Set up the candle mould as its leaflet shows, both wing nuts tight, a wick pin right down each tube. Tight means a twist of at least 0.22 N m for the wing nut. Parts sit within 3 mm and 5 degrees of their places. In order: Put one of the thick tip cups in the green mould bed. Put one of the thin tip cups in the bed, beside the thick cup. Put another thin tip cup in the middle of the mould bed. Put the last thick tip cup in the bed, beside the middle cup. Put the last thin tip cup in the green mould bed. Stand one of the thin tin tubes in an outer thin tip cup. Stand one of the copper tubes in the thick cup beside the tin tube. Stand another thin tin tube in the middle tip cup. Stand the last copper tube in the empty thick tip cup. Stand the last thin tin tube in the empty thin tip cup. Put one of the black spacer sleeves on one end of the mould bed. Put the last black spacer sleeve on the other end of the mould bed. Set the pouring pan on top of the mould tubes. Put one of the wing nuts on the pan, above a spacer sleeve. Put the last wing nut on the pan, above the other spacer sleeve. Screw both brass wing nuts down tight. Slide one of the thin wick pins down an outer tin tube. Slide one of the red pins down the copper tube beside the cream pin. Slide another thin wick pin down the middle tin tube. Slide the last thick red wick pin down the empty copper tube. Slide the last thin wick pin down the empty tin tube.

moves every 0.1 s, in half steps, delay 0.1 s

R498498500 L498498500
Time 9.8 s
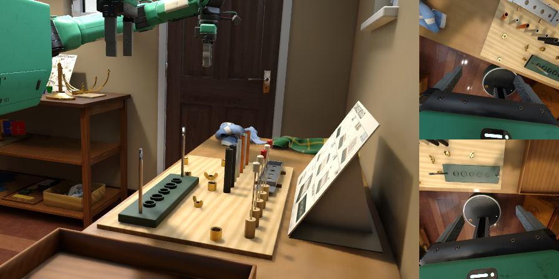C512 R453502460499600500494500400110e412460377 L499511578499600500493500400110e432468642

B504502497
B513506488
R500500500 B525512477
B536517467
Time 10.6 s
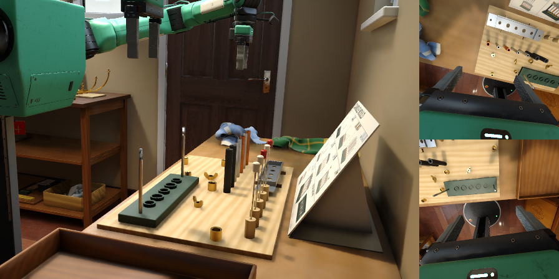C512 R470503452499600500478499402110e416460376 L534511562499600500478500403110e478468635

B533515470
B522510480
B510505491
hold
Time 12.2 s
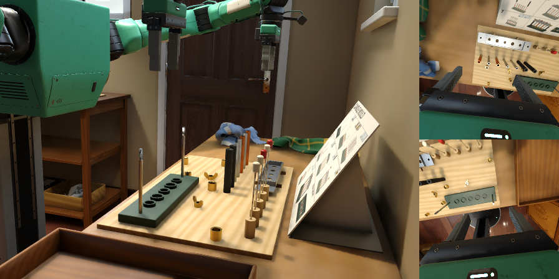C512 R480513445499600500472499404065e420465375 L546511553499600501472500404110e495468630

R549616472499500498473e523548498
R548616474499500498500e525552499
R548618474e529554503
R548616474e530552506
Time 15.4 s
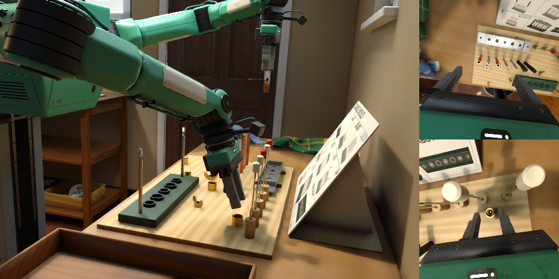C512 R520580449532594491473500404038e445496387 L546511553499600501472500404110e495468630

R497540499
R500530500
R498518501
R497508499
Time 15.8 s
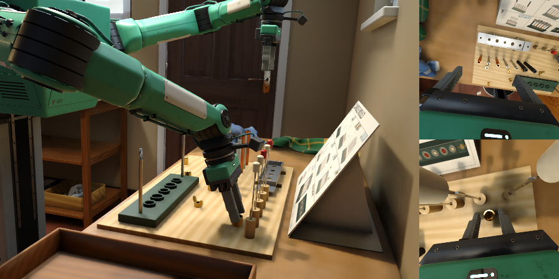C512 R520588449532594491473500404038e446500388 L546511553499600501472500404110e495468630

R497502499
hold
R498498501500500500462
hold
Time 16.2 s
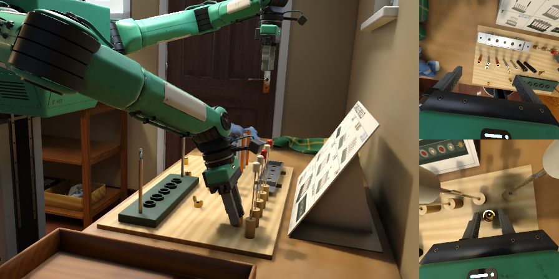C512 R520588449532594491473500404024e446500388 L546511553499600501472500404110e495468630

hold
hold
R497498499
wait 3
R491474503
R479452507
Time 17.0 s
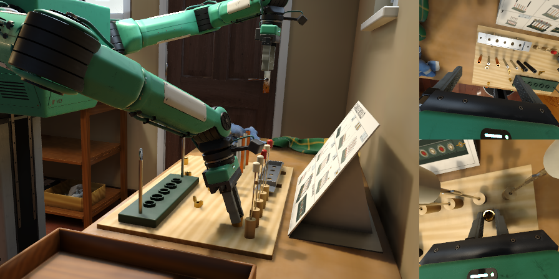C512 R520588449532594491473500404023e445499387 L546511553499600501472500404110e495468630

R452440519
R426444531
R408456539
R398470543e487488488
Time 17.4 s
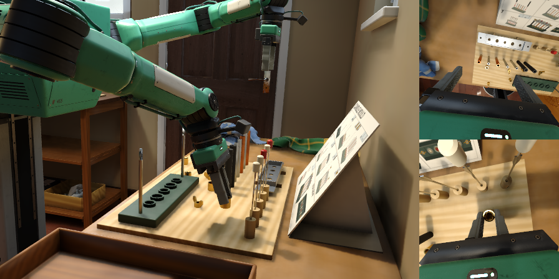C512 R508576453533594491473500404023e441494384 L546511553499600501472500404110e495468630

R393486545e494494494
R395496544e499502498
R395506544e506514504
R402514541e513522512
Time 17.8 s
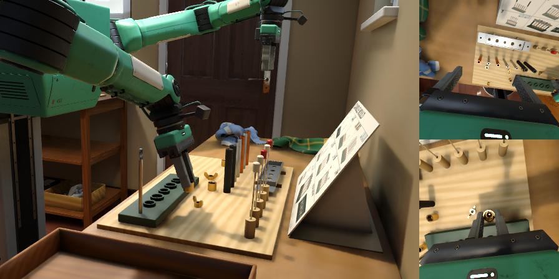C512 R486574462533594491473500404023e441494383 L546511553499600501472500404110e495468630

R424522531
R452526519
R477518508
R492504503
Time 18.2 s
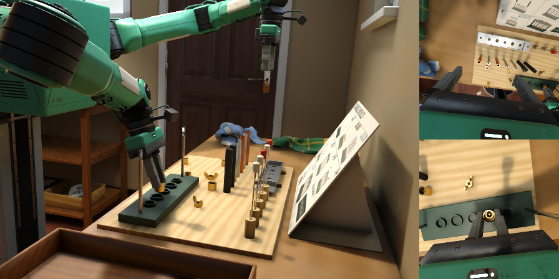C512 R473578468532594491473500404023e443499385 L546511553499600501472500404110e495467630

hold
hold
R498504501
R498508501
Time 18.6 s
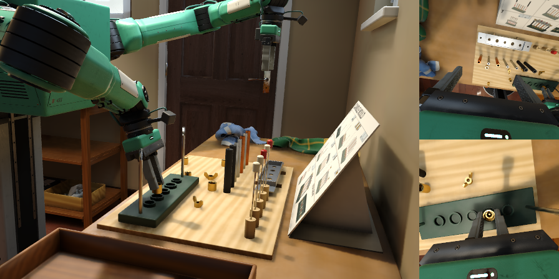C512 R472579469532594491473500404023e443499385 L546511553499600501472500404110e495467630

R498510501
R498508501
R498506501
R496504501
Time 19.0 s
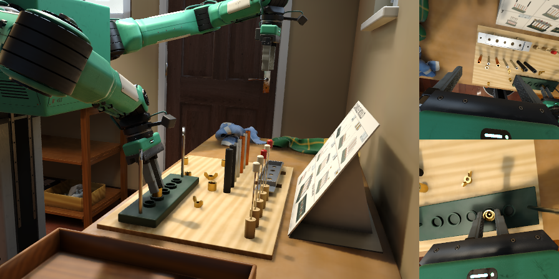C512 R473581469532594491473500404023e443501386 L546511553499600501472500404110e495467630

R496504499
R496506499
R495508498
R497510497501500502500
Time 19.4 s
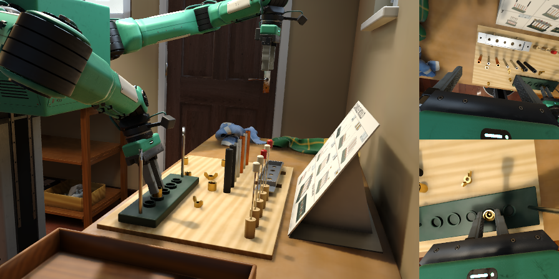C512 R473581469533594491473500404023e443501386 L546511553499600501472500404110e495467630

R496510499
R496510501
hold
hold
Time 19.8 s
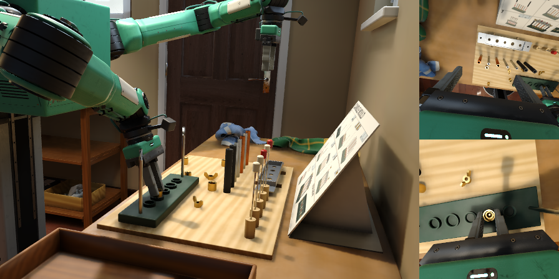C512 R473582469533594490473500404023e443502386 L546511553499600501472500404110e495467630

hold
hold
R496502501501500502511
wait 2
R497500499
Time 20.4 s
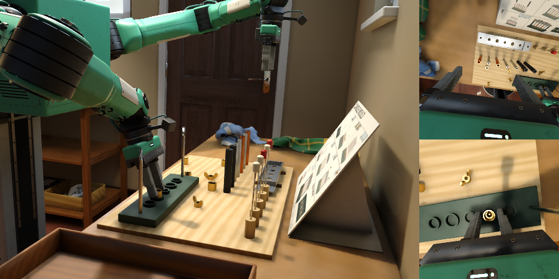C512 R472583469532594491473500404034e443502386 L546511553499600501472500404110e495467630

R497482499 L485508495501492502460
R497452499 L467524484502480506460
R497418499 L444546473501466508460
R498390494 L428568464501452510460
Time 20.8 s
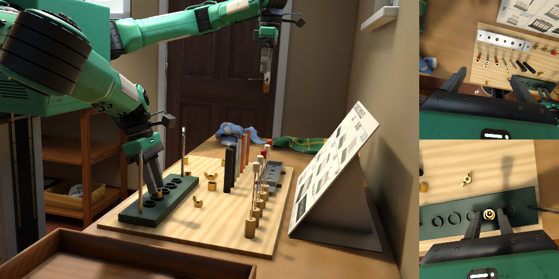C512 R472576468532594491473500404034e442496385 L542515551497600501481500402072e496469631

R495380480501500502500 L420582461500446513470
R493382458501500504500e439420460 L417588458499446515500
R490394431503502508500e408432444 L417590458497446514500e509530495
R487406411503502509500e384454437 L416590456496446512500e508528493
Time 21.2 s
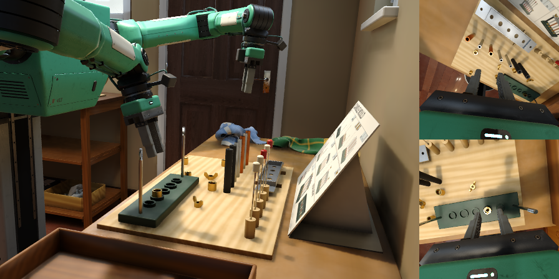C512 R472552462530595491473500404034e430480376 L525532543487599498520501402034e497475630

R484420397504502511500e372476440 L418588455496446512500
R482434390504502511500e369492447 L421590456494446513500
R484444385502504512500e380502460 L423592457491446512500
R483452381502504512500e388510472 L423592457491446510500
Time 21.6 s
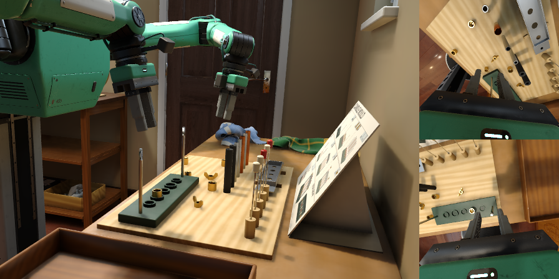C512 R469536440522597494471501404034e402477365 L508552533481598489557502418034e499482629

R484458378503502514500 L424592459488448508500
R482464377503502514500 L428592458488450508500
R481470375503504514500 L439582465489456506500
R482474373503504514500 L455566474493466505500
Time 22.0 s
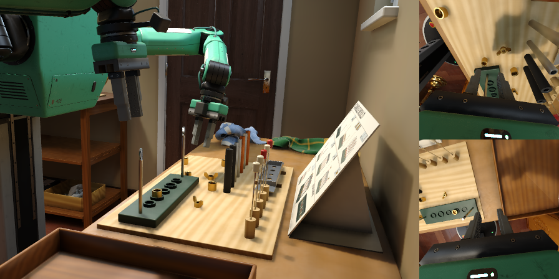C512 R465527414513599497470501405034e381482361 L492572524482595475583502444034e501493627

R482480373503502514500 L471542485494478502500
R482486373503502514500 L487518494
R484492391500504513500e477506500
R487500416499504509500e485498501
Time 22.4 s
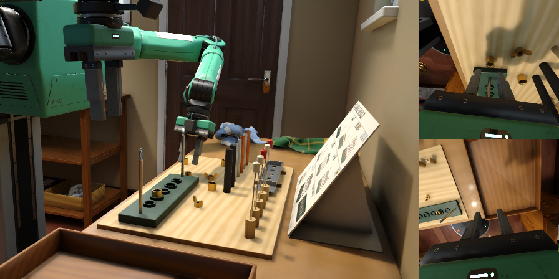C512 R462523387503600501468502405034e371485361 L487579521484594470590501456034e501497626

R492504448499502504500e496496501 L499500503
R496502478499500503500e500498500
Re506498500
hold
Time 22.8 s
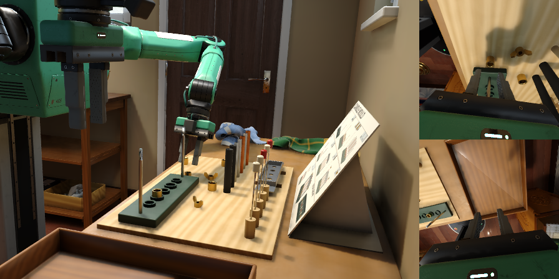C512 R461524378500600501467501406034e370485361 L487580521484594470590501456034e501497626

hold
hold
hold
L499498504
R499496504
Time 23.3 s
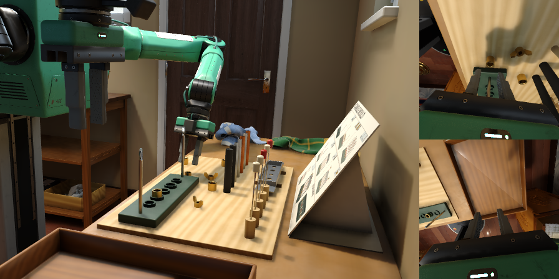C512 R461524378500600500467500406034e370485361 L487579521484594470590501456034e501497626

hold
hold
hold
L499518503
L499536504499500498500
